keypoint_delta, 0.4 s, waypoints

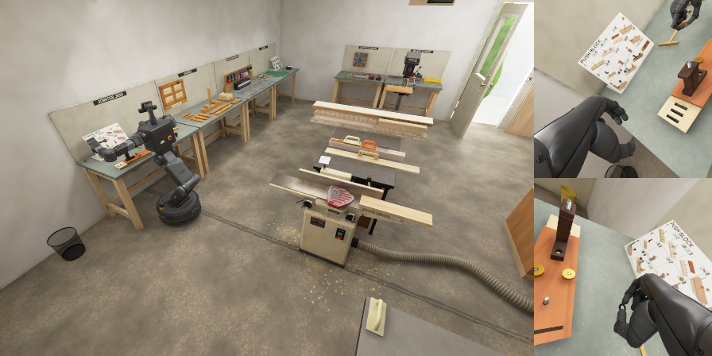R -1497 1319 2485, -4 100 -1, -92 -4 -39, 3, tips 18 33 106, 18 60 108, 6 44 67, -10 42 60, -21 40 54. L -1642 1226 2056, 0 100 0, 57 0 -82, 40, tips 15 -19 124, 24 -74 125, 6 -74 125, -10 -40 66, -21 -39 59. Base. Camera 2289, -1 59 80, 100 1 0

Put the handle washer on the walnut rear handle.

R479460342493500499509500491t500502499i500498499m500500500r500500499l500500499 L500500500498500504503500496t500500500m500500500r500500500l500500500
